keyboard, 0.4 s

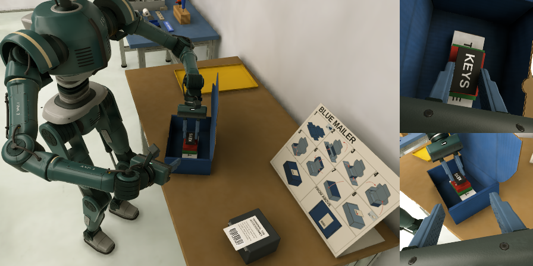R -71 717 699, 40 37 84, 90 0 -43, 65. L 2 832 938, -3 87 -50, -100 0 6, 34. Base. Camera 1763, 3 66 75, 100 -4 0

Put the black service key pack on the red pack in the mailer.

L> f7 s1 x10
